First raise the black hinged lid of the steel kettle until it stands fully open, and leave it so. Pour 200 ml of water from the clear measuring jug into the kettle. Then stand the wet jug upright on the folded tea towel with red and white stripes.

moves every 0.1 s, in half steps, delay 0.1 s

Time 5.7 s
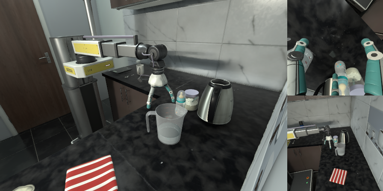C527 R513586413500600500564500577142t500418647i571541647m429541647e494524428

hold
R500496500
R500484500e500486500
R500470500e500470500
R500456500e500460500
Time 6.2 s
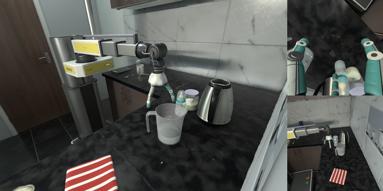C527 R513583413500600500564500577142t500418647i571541647m429541647e494521428

R500446500e500456500
R500444500e500456500
R500444500e500456500
R500444500e500456500
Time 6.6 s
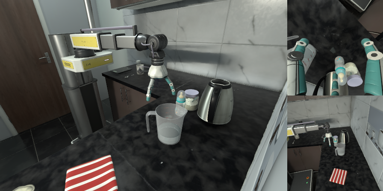C527 R513572413500600500564500577142t500418647i571541647m429541647e494511428

R500444500e500456500
R500442500e500456500
R500442500e500456500
R500442500e500456500
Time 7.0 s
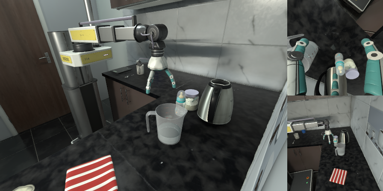C527 R513562413500600500564500577142t500418647i571541647m429541647e494501428

R500448500e500456500
R500460500e500460500
R500478500e500478500
hold
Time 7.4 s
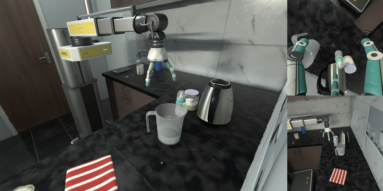C527 R513554413500600500564500577142t500418647i571541647m429541647e494493428

hold
hold
hold
hold
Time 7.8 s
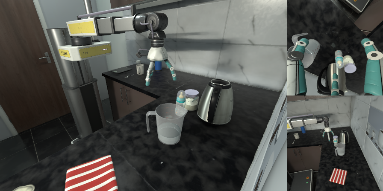C527 R513555413500600500564500577142t500418647i571541647m429541647e494493428

hold
hold
hold
hold
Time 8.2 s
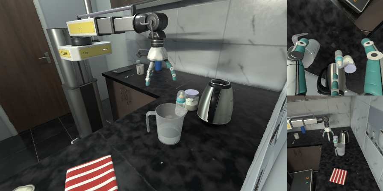C527 R513555413500600500564500577142t500418647i571541647m429541647e494493428

hold
hold
hold
hold
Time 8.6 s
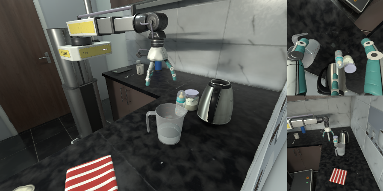C527 R513555413500600500564500577142t500418647i571541647m429541647e494493428

R513500499500506496500t500503500i498499500m502499500
R531500497496512490500t500506500i495497500m505497500
R550498497495518484500t500509500i492496500m508496500
R563496495494524480500t500510500i491495500m509495500
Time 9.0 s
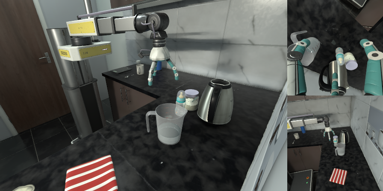C527 R520555412506600498570497572135t500425647i565538647m435538647e496493429

R568494492494526480500t500509500i491495500m509495500
R571494493496528479500t500507500i491495500m509495500
R571492493496528479500t500505500i491495500m509495500
R569490494496528479500t500505500i491494500m509495500
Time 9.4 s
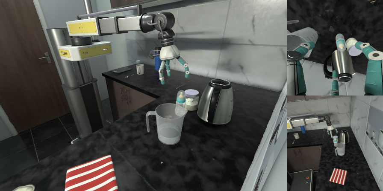C527 R534553411519598493581489558113t500434647i555532647m445532647e501493430

R571488493498528478500t500506500i491494500m509494500
R571488493499528479500t500507500i491494500m509494500
R570488491500528481500t500508500i490495500m509494500
R570486491502528480500t500508500i490495497m510495497
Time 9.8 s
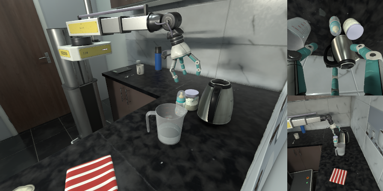C527 R549551409531594486589477540091t500442647i544525647m456525647e509493431

R573486491502528480500t500508500i490494493m510495493
R573486491502528480500t500508499i490494489m510495489
R572486490502528480500t500508499i491495489m509495489
R570486491503526482500t500509495i491495493m509495493
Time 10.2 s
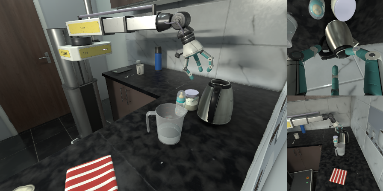C527 R566548407540589479591463520063t500452646i531518638m469518638e519493432

R562486493504524483500t500510491i491495496m509495496
R551488494503520486500t500511488i492495498m509495498
R537490495504514491500t500510491i495497499m505497499
R527494497503510493500t500510495i496497500m504497500
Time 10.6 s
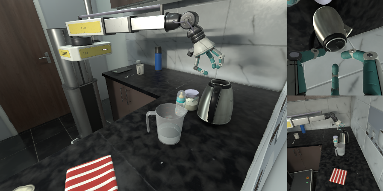C527 R579545405546585474588453502037t500468634i520512632m480512632e529493433

R513496499t500508498m503498500
R503498498499502498500t500506499i498499500
R499500498t500505500
Rt500502500
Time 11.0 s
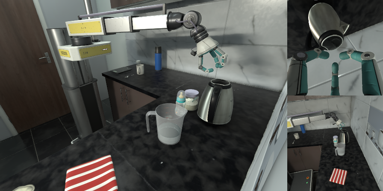C527 R581545404547584472587451500027t500477632i518510633m483510632e531493433

R500502500t500503499i495498498m504498498
R503508498504500507500t500502500i499500500m500500501
R508516495509500513500t500502499i497498498m503498498
R513524491513500520500t500501501i502501501m498501501
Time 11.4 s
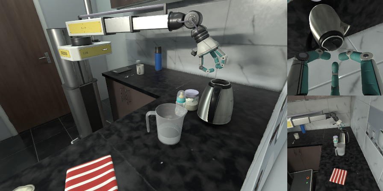C527 R582546404544586474589454499022t500479632i515509632m484509632e532493433

R515528490514500526500
R517528489516500528500
R515524490517500530500
R513520491517500530500
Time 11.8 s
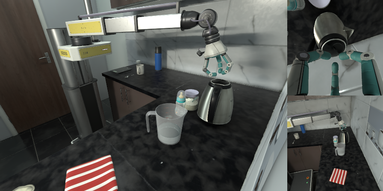C527 R585552402524596486597475494024t500480633i517510633m483510633e548493423

R512514492518500529500
R510508494515500524500
R506504494511500517500
hold
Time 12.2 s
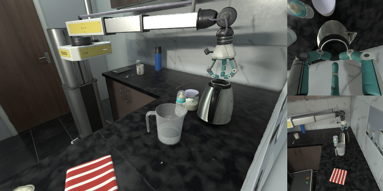C527 R586555401507600496600493493024t500480633i517510633m483510633e561493415

R500500500
hold
hold
hold
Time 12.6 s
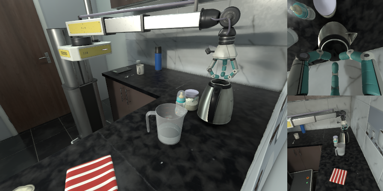C527 R586555401506600497600494493024t500480633i517510633m483510633e561493415

R500508500e503508501
R500520500e503520501
R500528500e503528501
R500520500e503520501
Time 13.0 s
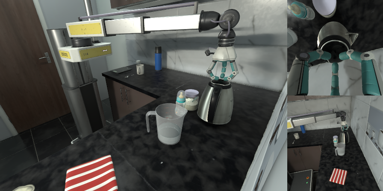C527 R586558401506600497600494493024t500480633i517510633m483510633e561497415

hold
hold
hold
Rt500503501i497498500m503498500
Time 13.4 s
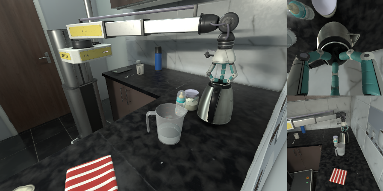C527 R586559401506600497600494493023t500481632i517510633m483510633e561498415

Rt500504501i496497500m504497500
Rt500504501i496497500m504497500
Rt500504501i496497500m504498500
Ri495498500m505498500
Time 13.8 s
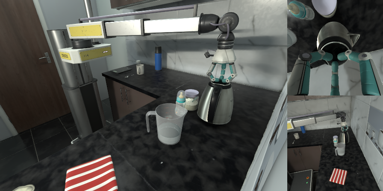C527 R586559401506600497600494493013t500486632i513507633m487507633e561498415

Rt500503501i495498500m505498500
Rt500503501i499500500m505497500
Rt500504501m504497500
Rt500504501m504497500
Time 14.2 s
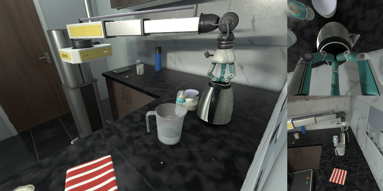C527 R586559401506600497600494493004t500490632i511506633m493504632e561498415

Rt500504501m504498500
Rt500504501m499500500
R502502499501498502500t500501499i495498497m503498497
Rt500505496i489494492m509494492
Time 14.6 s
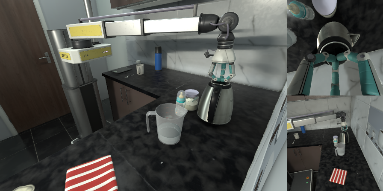C527 R586559401506600497600494493002t500494632i511507633m494505632e561498415

R504502500500500500500t500503497i491495494m508495494
Rt500504497i491495494m508495494
Rt500505497i490495494m509495494
Ri490495493m509495493
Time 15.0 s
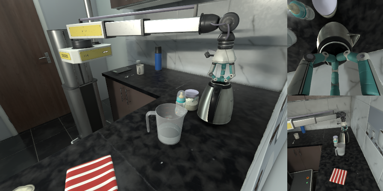C527 R586559401505600497600494493002t500493631i511506633m494503632e561498415

Rt500506496i489494492
Rt500507496i488494492m510494492
R502498499
R502492499t500508495i487493491m512494491
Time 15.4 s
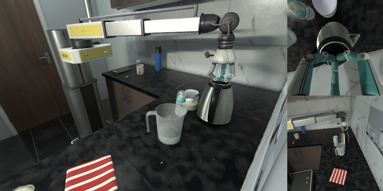C527 R586559401505600497600494493001t500493632i511506633m494503632e561498415

R502488499t500508494i486493490m512493490
Rt500510493i485493488m513493488
R501496502
Rt500511492i484492487m515492487
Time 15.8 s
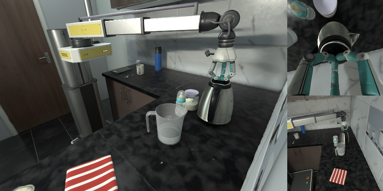C527 R586557401505600497600494493001t500493632i511505633m494502632e561496415

hold
Rt500512491i483491486m516492485
Rt500510492i485493489m513493488
Rt500504497i494497496m505497496
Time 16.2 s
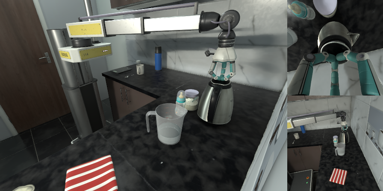C527 R586557401506600497600494493001t500493632i511505633m494502633e561496415

Rt500499500i500500501m500501500
Ri501500500m499500500
Rt500499500i501501500m499500500
Rt500497500i503502500m497502500
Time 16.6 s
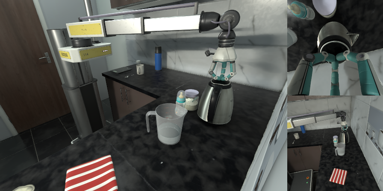C527 R586557401506600497600494493003t500491632i511505633m493503633e561496415

Rt500494500i505504499m494504499
R500500500t500492500i506504499m492505499
Ri504503500m494504500
Ri501501500
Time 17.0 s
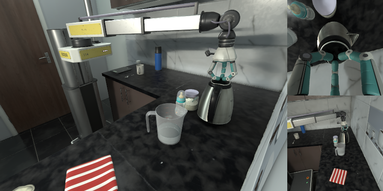C527 R586557401506600497600494493018t500483632i517509632m486508632e562496415

Ri499500500
R498500501497500495500
R498498501491500487500i499499500
R497492502486500478500
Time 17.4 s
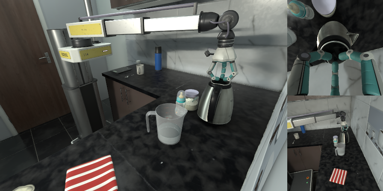C527 R586557401510599494599490493020t500482632i516509632m485509633e559496417

R495486503484500472500
R495482503482500469500
R494476502482500469500
R495472503481500470500
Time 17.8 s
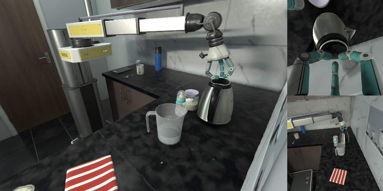C527 R586553401531593482594467496019t500482632i515509632m485509633e545496425

R495468503481500470500
R497470502486500474500
R498476501490500480500
R500486500494500490500
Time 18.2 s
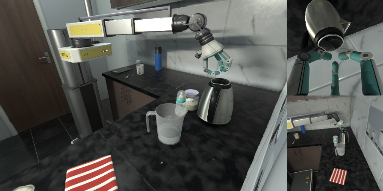C527 R586547402548583472587450501019t500482632i515509632m485509633e535496431

hold
hold
hold
Rt500498502i501501502m498501502
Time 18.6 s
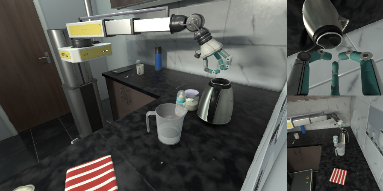C527 R586546402549582471586449501019t500482632i515509632m485509633e534496432

Rt500486510i512507510m488507510
Rt500464516i532519516m468519516
Rt500450512i545526512m455526512
Rt500455504i541524504m459524504
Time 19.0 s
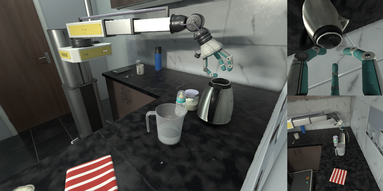C527 R586546402549582471586449501068t500457647i536521647m464521647e534496432

Rt500472498m475514498
Rt500486497i512507497m488507497
Rm495503498
hold
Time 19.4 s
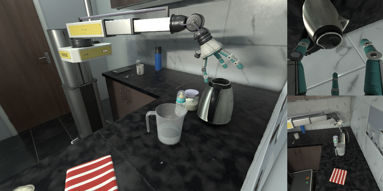C527 R586546402549582471586449501142t500419647i570540647m430540647e534496432

hold
R500506500502502506500
R499516498504502514500
R500524496506504525500
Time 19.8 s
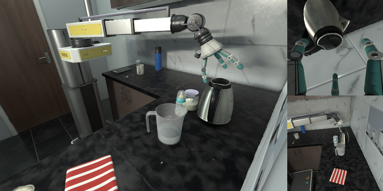C527 R586548402545585472588453500142t500418646i571541647m429541647e536496431

R498528494506506532500
R496526490505508535500
R491522487507508533500
R490516485508506528500
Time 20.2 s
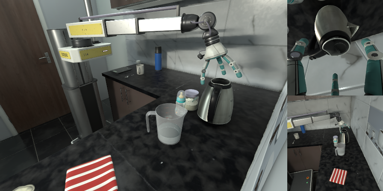C527 R584554400522594474597476493142t500418646i571541647m429541647e549496427

R489510483506504520500
R488504484
R489500486502500503500
R491500489
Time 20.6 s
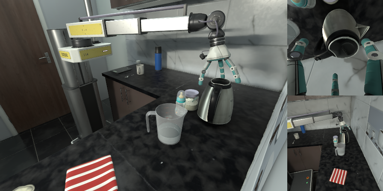C527 R581555396513596477598485491142t500418646i571541647m429541647e552496423

R494500490
R495500492
R496500493
R497498495498500497500
